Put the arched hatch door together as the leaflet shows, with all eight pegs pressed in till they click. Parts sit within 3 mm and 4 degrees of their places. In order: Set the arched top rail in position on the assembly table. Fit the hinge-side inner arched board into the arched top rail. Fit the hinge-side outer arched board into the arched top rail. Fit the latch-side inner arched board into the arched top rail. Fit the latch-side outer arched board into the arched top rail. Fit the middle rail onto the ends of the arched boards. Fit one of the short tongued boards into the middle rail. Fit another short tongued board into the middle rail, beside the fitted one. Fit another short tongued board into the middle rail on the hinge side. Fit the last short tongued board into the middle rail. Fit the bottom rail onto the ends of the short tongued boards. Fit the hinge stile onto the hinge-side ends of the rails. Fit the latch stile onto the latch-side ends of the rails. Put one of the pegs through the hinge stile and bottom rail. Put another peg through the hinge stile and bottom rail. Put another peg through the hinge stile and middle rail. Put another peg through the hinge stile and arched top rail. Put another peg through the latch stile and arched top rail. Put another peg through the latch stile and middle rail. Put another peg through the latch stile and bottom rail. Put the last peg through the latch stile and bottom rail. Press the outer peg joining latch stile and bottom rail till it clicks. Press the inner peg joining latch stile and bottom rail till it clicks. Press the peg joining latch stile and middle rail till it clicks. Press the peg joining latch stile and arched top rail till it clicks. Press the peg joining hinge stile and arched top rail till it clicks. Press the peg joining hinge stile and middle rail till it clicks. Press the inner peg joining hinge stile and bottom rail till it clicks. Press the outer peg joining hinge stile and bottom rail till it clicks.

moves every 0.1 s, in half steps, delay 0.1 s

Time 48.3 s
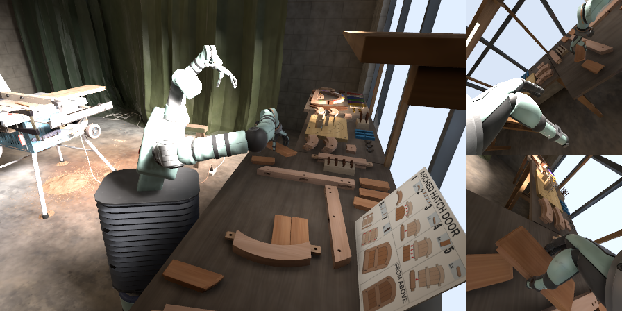C526 R562637555500600499583501556054t513506605i517572605m503572605e521593471 L493577632500600499401500516081t513510603i518411604m503410605e419582655

B477450465
B474446463
B473444462
Rt501530494i500479497 B475445462
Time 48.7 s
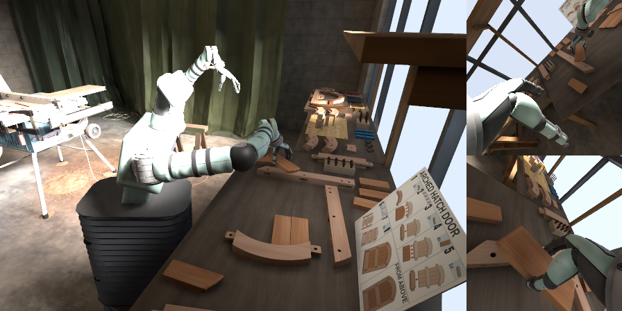C526 R556637513500600500588500547054t513506605i517572605m503572605e508593437 L496576597500600500404500526081t513510603i518411604m503410605e425582630

B477450465
B480457470
B484466476
B489477484
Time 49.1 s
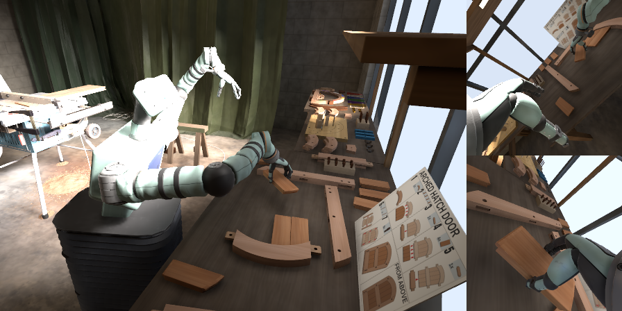C526 R547637475500600500592500538054t512506605i518572605m503572605e491593405 L496575564500600501407500536081t513510603i518411604m503410605e429582605

B495488492
hold
hold
hold
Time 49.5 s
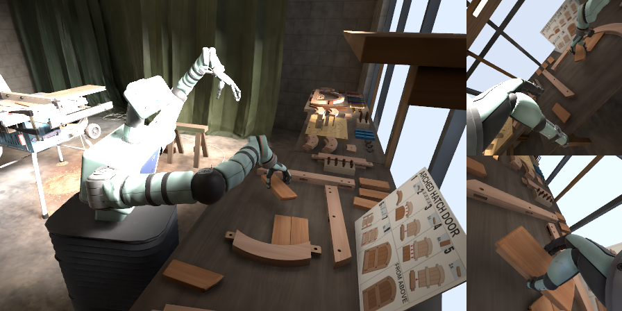C526 R545637468500600500593500536054t512506605i518572605m503572605e486593395 L496576559500600500407500538081t513510603i518411604m503410605e430582597

hold
hold
hold
hold
